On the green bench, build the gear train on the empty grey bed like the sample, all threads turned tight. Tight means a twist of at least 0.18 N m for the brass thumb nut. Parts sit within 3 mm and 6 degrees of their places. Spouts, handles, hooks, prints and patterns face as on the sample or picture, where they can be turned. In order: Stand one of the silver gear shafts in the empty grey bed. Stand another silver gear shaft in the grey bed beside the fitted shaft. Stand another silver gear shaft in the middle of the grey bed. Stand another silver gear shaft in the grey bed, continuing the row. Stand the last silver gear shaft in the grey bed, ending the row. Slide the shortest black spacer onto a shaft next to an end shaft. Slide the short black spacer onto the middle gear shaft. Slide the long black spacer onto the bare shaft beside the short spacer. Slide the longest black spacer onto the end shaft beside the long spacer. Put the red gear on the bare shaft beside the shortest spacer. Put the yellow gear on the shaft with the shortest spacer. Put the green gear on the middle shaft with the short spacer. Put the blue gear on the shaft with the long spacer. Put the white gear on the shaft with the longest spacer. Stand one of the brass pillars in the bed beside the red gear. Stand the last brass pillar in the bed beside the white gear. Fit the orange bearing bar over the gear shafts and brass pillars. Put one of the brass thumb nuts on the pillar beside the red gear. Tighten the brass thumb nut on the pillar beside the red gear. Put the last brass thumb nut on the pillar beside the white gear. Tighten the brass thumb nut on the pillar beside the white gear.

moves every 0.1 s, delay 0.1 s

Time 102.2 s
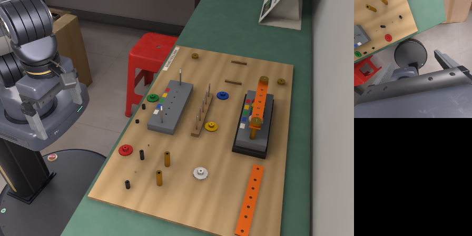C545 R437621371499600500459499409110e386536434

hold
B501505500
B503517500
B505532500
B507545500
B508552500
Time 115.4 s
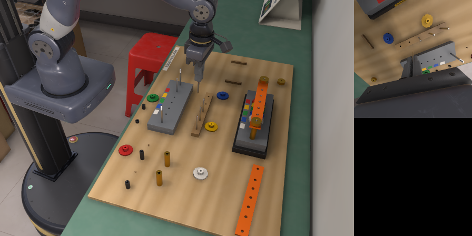C545 R513647443500600499459499409004e441545459

R454503508
R470512505
R486517502
R496512501
R498504500
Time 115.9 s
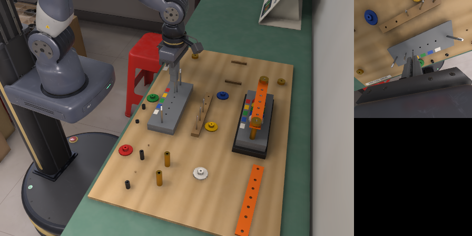C545 R499652446499600499459499409004e433541461

hold
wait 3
R500500499
hold
hold
R500499500
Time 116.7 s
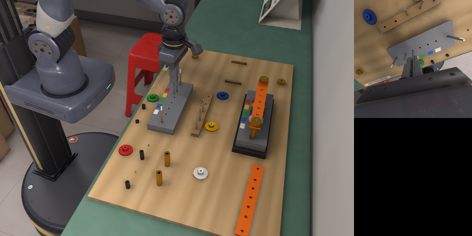C545 R499652446499600499459499409004e434542460

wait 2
R499504500
R499508500
R499509500
R500508500
R500509499
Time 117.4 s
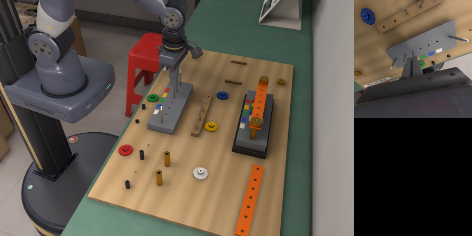C545 R499655446499600499460499409004e436542460

R499509499
R499505500
hold
hold
R499500500501500500510
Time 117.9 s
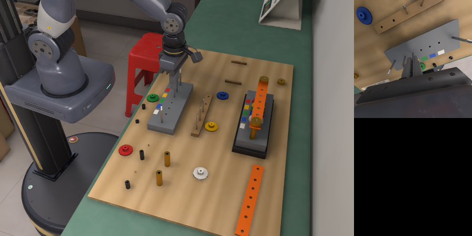C545 R499658446500600499460499409004e437543460

R499500499501500500509
hold
hold
R500498500
R501488500
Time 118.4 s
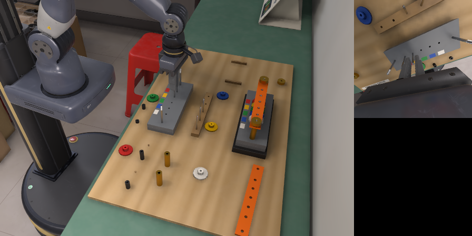C545 R499658446499600500460500409013e437543459

R503478497
R515480489500500500503
R529489481
R539500475
R541506473
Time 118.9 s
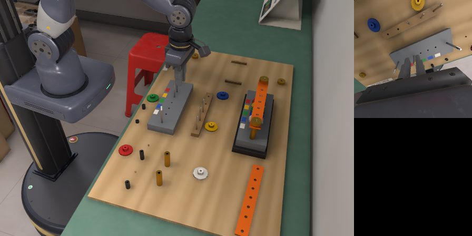C545 R508651440499600500459500409016e443546457

R535509477
R526508483
R513505491
hold
hold
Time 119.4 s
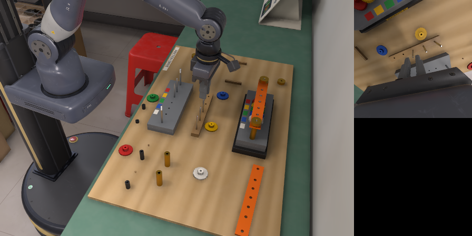C545 R522655431499600500459500409016e453552452

hold
hold
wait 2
R498499501
hold
R499499500
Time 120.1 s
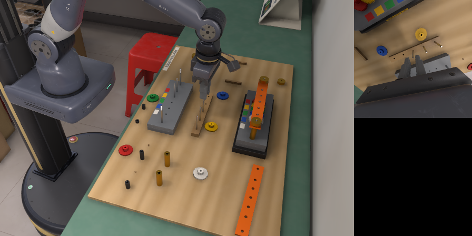C545 R522655431499600500459500409016e453552452

hold
hold
R499508500
R499516499
R499516499
R499512500
